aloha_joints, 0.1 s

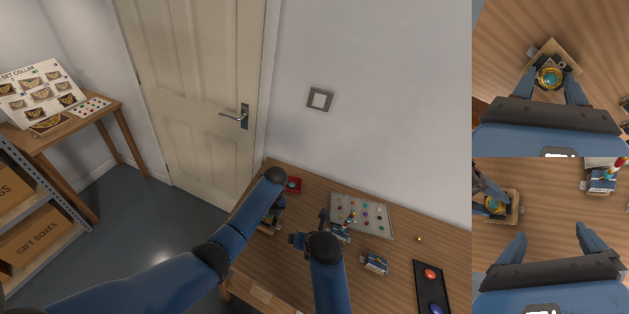R joints -10 -9 129 -8 -93 -165, 452 -181 102, 47 -6 -88, -13 -99 0, 94. L joints -30 36 62 0 -98 -140, 567 -62 48, -1 0 -100, 19 -98 0, 54. Torso joints 693. Base. Camera 111 10 802, 71 9 -70, 12 -99 0
[-0.516, 0.626, 1.082, 0.005, -1.714, -2.438, 0.57, -0.178, -0.161, 2.252, -0.143, -1.620, -2.877, 1.00, 0.693, 0.000, 0.000, 0.000]

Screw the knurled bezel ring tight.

[-0.516, 0.626, 1.083, 0.005, -1.714, -2.443, 0.58, -0.178, -0.161, 2.252, -0.143, -1.621, -2.877, 1.00, 0.693, 0.000, 0.000, 0.000]
